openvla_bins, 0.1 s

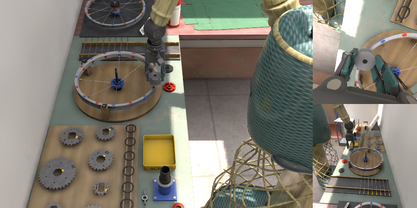R -5 -126 1479, 1 69 72, -100 1 -1, 47. Base. Camera 1130, 0 -70 -72

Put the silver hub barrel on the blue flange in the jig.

112 120 129 127 127 129 94 128 128 128
